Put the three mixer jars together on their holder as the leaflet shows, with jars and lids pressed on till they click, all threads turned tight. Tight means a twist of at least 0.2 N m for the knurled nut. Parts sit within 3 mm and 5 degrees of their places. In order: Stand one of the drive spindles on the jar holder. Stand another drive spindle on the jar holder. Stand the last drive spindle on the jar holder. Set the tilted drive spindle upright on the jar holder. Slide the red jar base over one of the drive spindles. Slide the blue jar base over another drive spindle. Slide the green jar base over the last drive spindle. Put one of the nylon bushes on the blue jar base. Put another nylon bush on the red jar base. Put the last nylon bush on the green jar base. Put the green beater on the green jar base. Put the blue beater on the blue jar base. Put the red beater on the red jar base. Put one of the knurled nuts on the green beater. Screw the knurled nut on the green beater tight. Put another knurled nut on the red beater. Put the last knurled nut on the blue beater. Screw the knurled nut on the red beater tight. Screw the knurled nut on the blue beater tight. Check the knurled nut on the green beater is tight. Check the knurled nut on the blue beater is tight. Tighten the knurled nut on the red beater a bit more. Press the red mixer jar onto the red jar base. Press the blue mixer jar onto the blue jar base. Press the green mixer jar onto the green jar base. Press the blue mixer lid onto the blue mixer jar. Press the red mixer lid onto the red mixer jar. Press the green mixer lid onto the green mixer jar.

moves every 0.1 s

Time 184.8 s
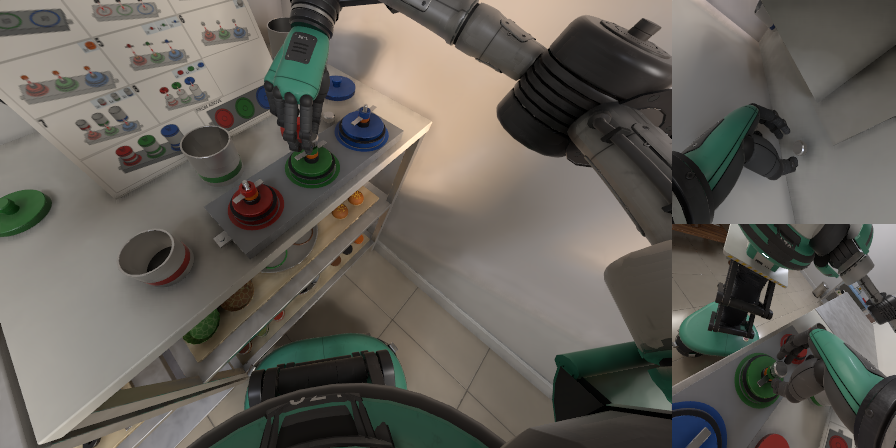C559 R488562326497600493467492406031t515524624i524570626m507570625r490541566l479539560e557527302 L359574355484598512438500422038t515480624i523427625m506427625r490460566l478461560e382528256

hold
R501499500500497499500
hold
hold
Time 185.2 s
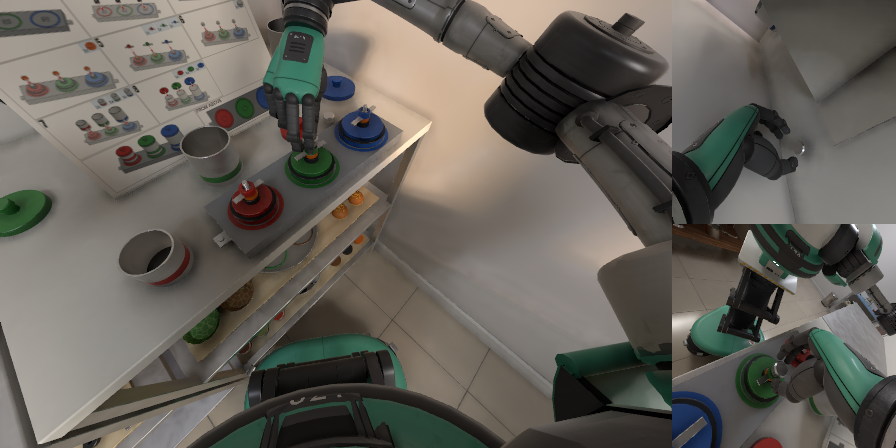C559 R488562327499600493478493403031t515524624i524570626m507570625r490541566l479539560e553526303 L359573355484598513438500422038t515480624i523427625m506427625r490460566l478461560e382528257

R500500500501500500500
Ri500497500m500499501
R500499499500501500500t500506501i500494500m500493501
R500499499500502500500t500509500i500494499m500495500
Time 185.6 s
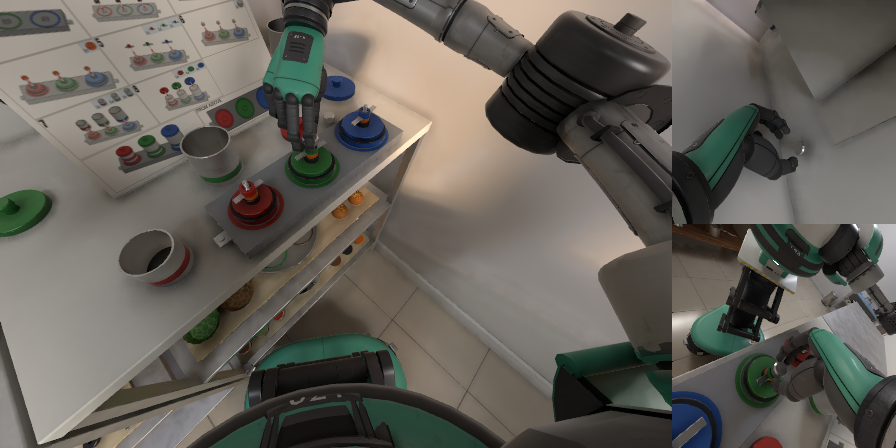C559 R488562326498600493477493403025t515527625i524566626m507566626r490541566l479539560e553526303 L359574355484598513438500422038t515480624i523427625m506427625r490460566l478461560e382528257

Rt500504500i500493499m500494499
R500500500500501500500t501502499i500497499m500498499
R500501499500509500500t502509497i499495498m500495498r500500499l500500498
R500501499500520500500t502517495i498492498m499493497r500500497
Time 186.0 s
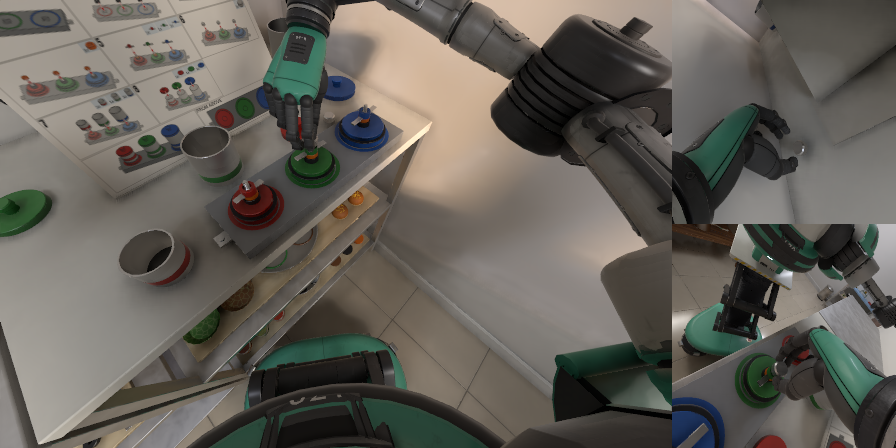C559 R488562326498600494468494406020t514529624i524564625m507563625r490541565l479539559e555527303 L359574355484598513438500422038t515480624i523427625m506427625r490460566l478461560e382528257

R501501500500533500500t502518494i498491497l501500497e538503496
R501501500500543500500m499493498r500500497
R502501499500549501500t503517495i499490497r500500497l501500498
R501501499501551501500m500493497l500500498e554501483
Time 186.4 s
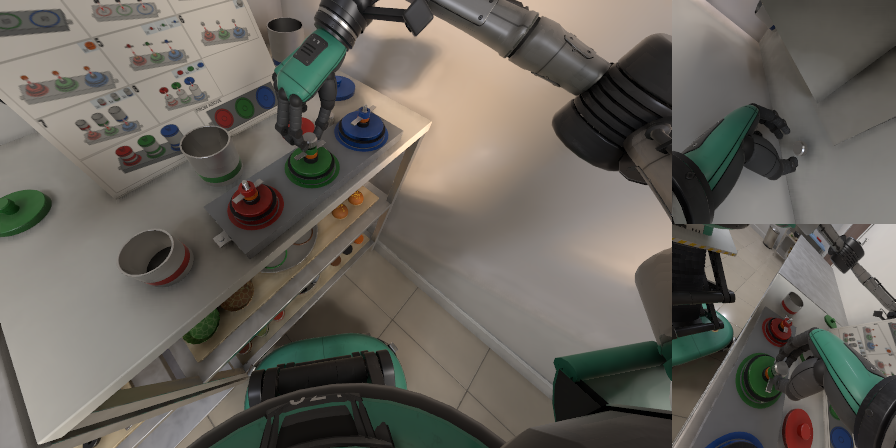C559 R488562326495600497418494443019t514530624i524564625m506563625r490541561l479539556e573528299 L359574355484598513438500422038t515480624i523427625m506427625r490460566l478461560e382528257

R501501499500551501500r500500497l500500498
R501501498500551501500
R501501498500550501500i498491498r500501497l500501498e534486482
R501501498500547501500
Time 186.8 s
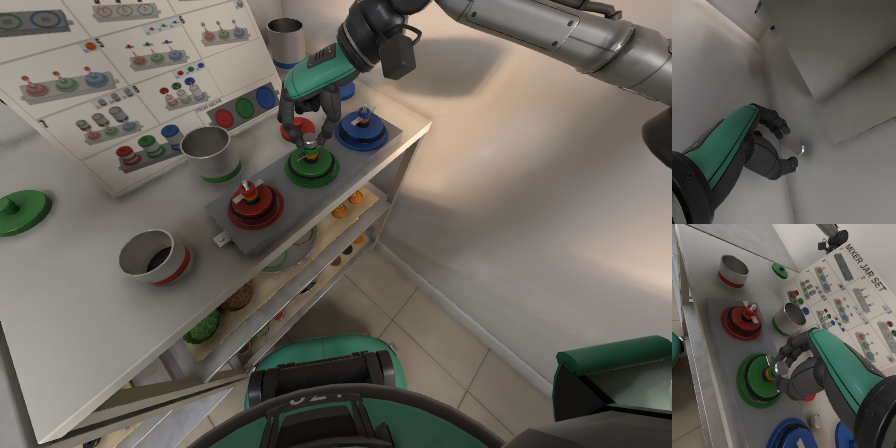C559 R488562326493600502401493512019t513530624i524563625m506563624r490541558l479540553e591524291 L359573355484598512438500422038t515480624i523427625m506427625r490460566l478461560e382528257

R501501498500545500500
R501502498500545500500t504517495r499501498l500501498
R501502499500546500500e495498503
R500502499500549500500
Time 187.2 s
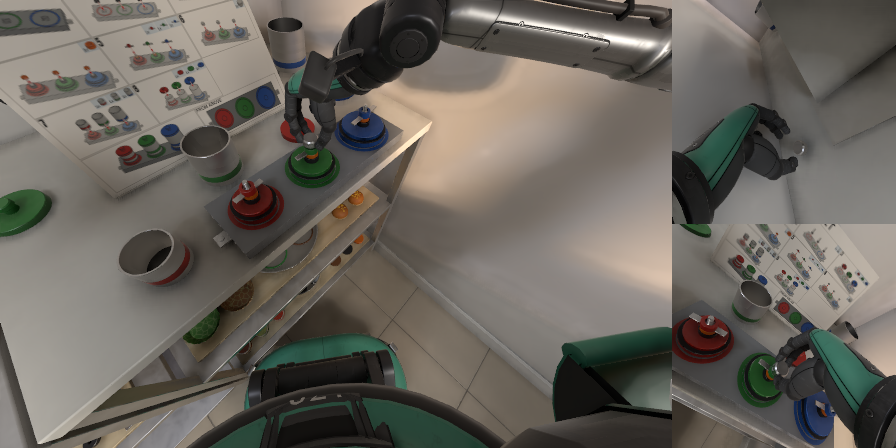C559 R489562326494600505423493564019t513530624i524563625m506563624r490542556l478541551e594520289 L359573355484598513438500422038t515480624i523427625m506427625r490460566l478461560e382528257

R500502500500551500500
R499502500501551499500
R499501500500547499500e456488519
R500501500500538499500e461486514
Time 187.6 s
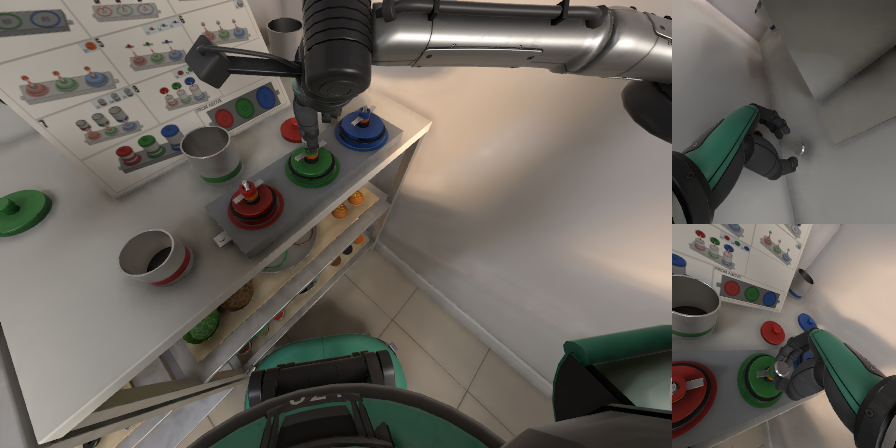C559 R489562326498600507490493599019t514530624i524564625m506563624r490542556l478541551e580518296 L359574355484598513438500422038t515480624i523427625m506427625r490460566l478461560e382528257

R501501500500526498500
R501501500500514498500
Ri498490497m500493498r500501500l500501500
hold
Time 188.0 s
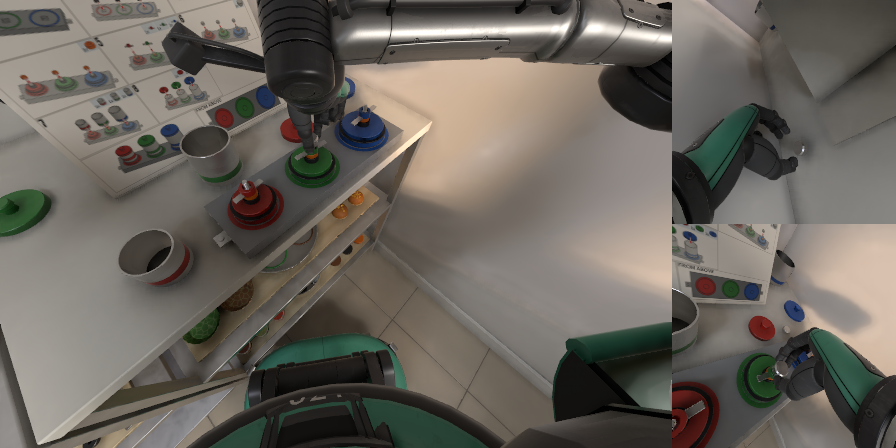C559 R489562326500600508508492599019t514530624i524564626m506563625r490543556l478542551e573515299 L359573355484598513438500422038t515480624i523427625m506427625r490460566l478461560e382528256

hold
R500501500500499499500t503511497i498493498m500495498
R500500500501498500500t501503500i500498500m500499500
Rt500499500i500501500m500501500
R501501500500498499500t500499500i500501500m500502500
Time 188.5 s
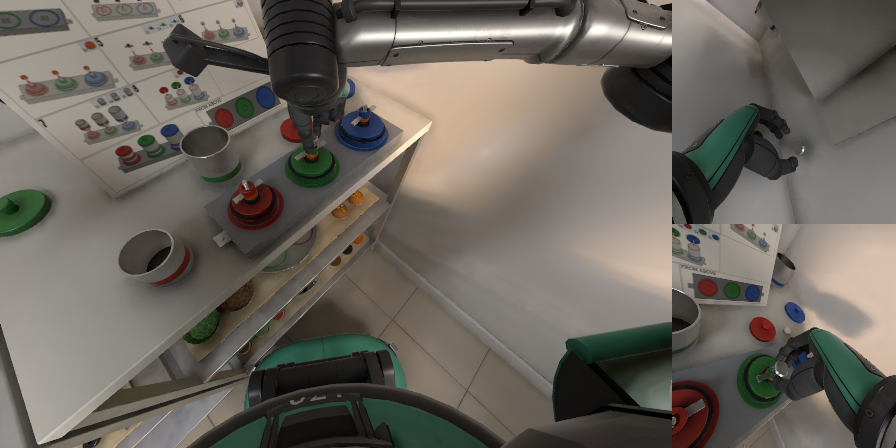C559 R489562326499600509506491599021t514528624i525565626m506564625r490543556l478542551e574515299 L359573355484598513438500422038t515480624i523427625m506427625r490460566l478461560e382528256

R500501500500492499500t500498500i500502500m500502500
R500500500500483499500t500498500i500502500m500502500
R501499500500470500500t500496500i500504500m500504500e531502488
R502499500500459500500t500498500
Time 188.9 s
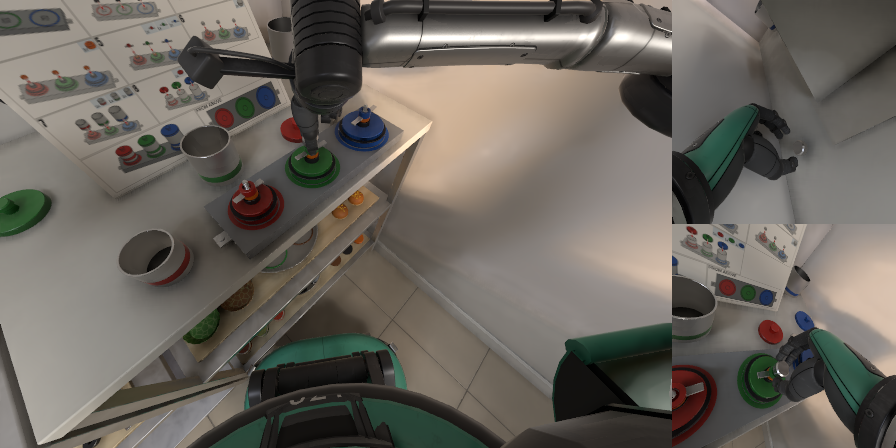C559 R489563326498600508481492598027t514526624i524568626m506567625r490543556l478542551e581516296 L359574355484598513438500422038t515480624i523427625m506427625r490460566l478461560e382528256

R502500500500452500500i500503500r500499501l500499501
R501500500500449500500t501499500m500501500r500500503l501498503e535508481
R500499501500450500500m500501500r500499504l501498506
R500498502501453501500r500497505l500499504
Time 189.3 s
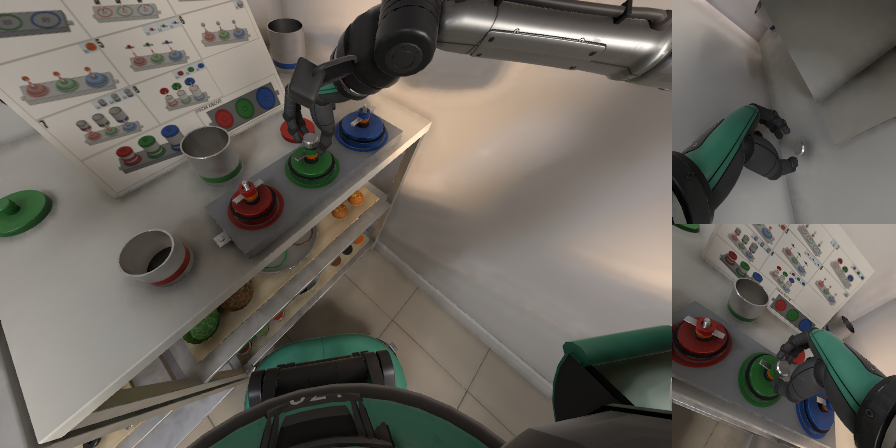C559 R489563325494600505422493562031t514524624i524571626m506570625r490542559l478540554e594520289 L359574355484598513438500422038t515480624i523427625m506427625r490460566l478461560e382528257

R500498502500455501500i499500499r500498506l500500502
R500499501500454500500l500500502
R499499501500452500500r500501503
R499500502500450500500
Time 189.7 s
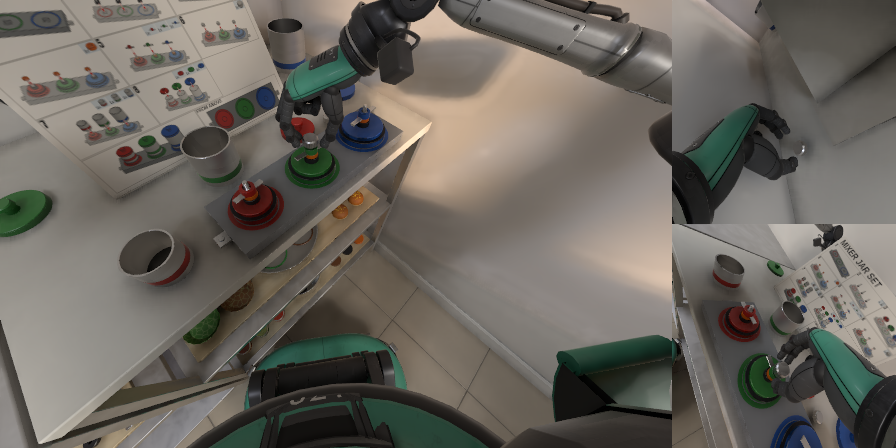C559 R489562326493600500400493500031t515524624i524570625m506570625r490540565l478540558e591525292 L359574355484598513438500422038t515480624i523427625m506427625r490460566l478461560e382528257

R499499501500448500500r500500501l501500501e461509520
R498499501500446500500
R498499501501447500500
R499500500501448499500l500499501e443495515
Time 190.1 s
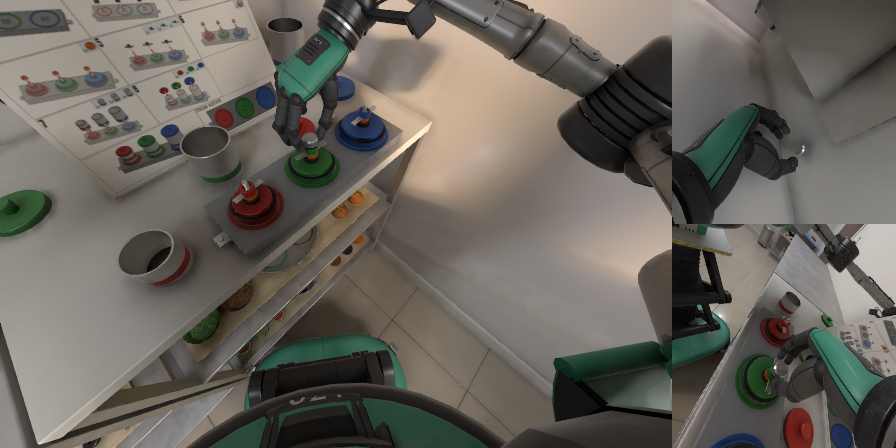C559 R488562326494600495428492431032t515524624i523571625m506570625r490540566l479540558e572529300 L359574355484598513438500422038t515480624i523427625m506427625r490460566l478461560e382528256

R499499500501453499500
R499499500501462499500
R500500500501474499500
R501500500501488498500
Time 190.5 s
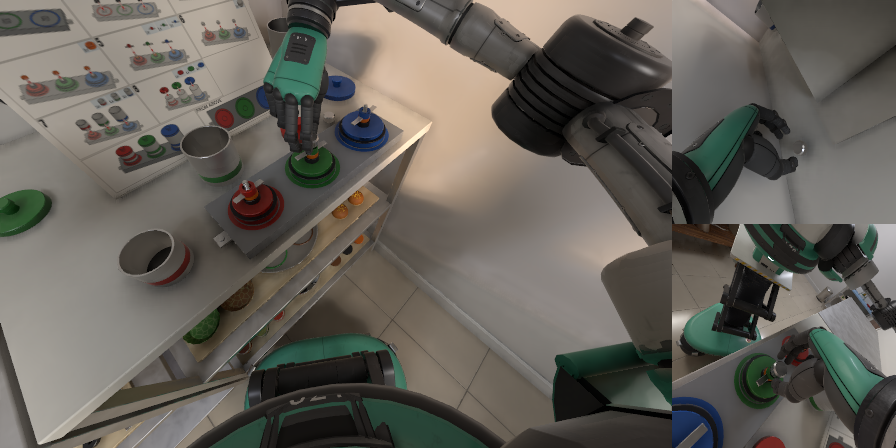C559 R488562326497600493472493404032t515524624i523571625m506570625r490540566l478539559e554526303 L359574355484598513438500422038t515480624i523427625m506427625r490460566l478461560e382528256

R501499500501497499500
hold
hold
R501499500500501499500t500503500i500497500m500496500
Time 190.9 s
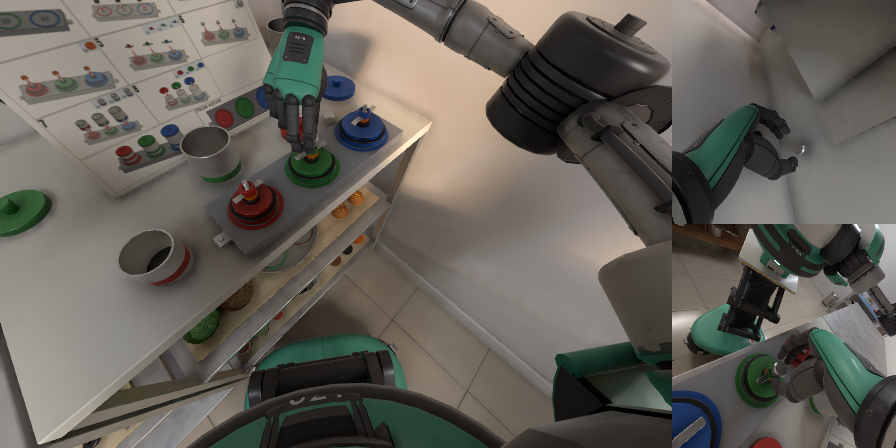C559 R488562326498600494478494403032t515524624i523571625m506570625r490540566l478539559e553526303 L359573355484598513438500422038t515480624i523427625m506427625r490460566l478461560e382528257

R501498500500502499500t500504500i500492500
Ri500491500m500495500
R501499500500502500500t500503500i500496500m500495500
R501501500500511500500t500498500i500502500m500495500
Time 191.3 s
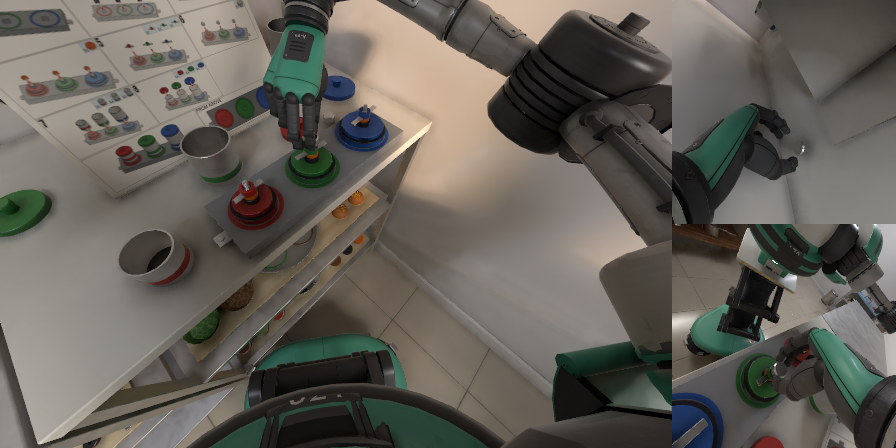C559 R488561326499600494476494403023t514527624i524564625m506564625r490540566l478539559e554526303 L359574355484598513438500422038t515480624i523427625m506427625r490460566l478461560e382528257

R501501500500522500500t501502500i500498500m500499500e526502498
R501501500500535501500t502510498i499494499m500498499r500500498l501501498
R501501499500545501500t502518495i499491497m500495497r500500497e551504491
R502501499500550501500t502517495i499491497m500493497r500500497l501501497
